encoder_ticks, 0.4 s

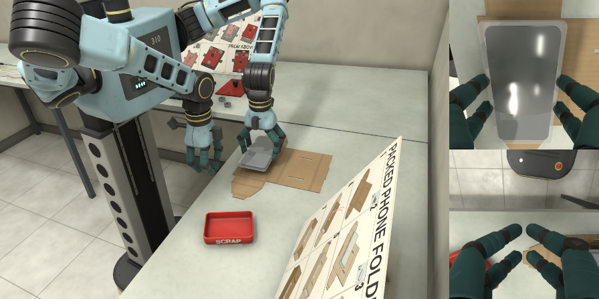R joints 128 23 -130 127 -72 53 167, 335 -76 80, 0 0 -100, -15 99 0, 3, tips 19 -10 131, 19 10 131, -19 10 131, -19 -10 131. L joints 115 29 -129 116 -80 57 84, 393 104 41, 0 0 -100, 99 14 0, 73, tips 19 43 130, 19 -46 131, -19 -46 131, -19 44 131. Torso joints 665. Base. Camera 787 -584 572, -51 66 -55, 83 55 -10
3499,2307,567,3495,1230,2649,3953,3,19,-10,131,19,10,131,-19,10,131,-19,-10,131,3355,2378,575,3371,1137,2700,3009,73,19,43,130,19,-46,131,-19,-46,131,-19,44,131,665,0,0,2048

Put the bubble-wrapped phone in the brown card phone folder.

3497,2307,565,3495,1227,2647,3954,4,19,-10,131,19,10,132,-19,11,131,-19,-11,131,3299,2378,584,3354,1086,2699,3026,58,19,15,126,19,-3,122,-19,-3,122,-19,4,122,666,0,0,2048
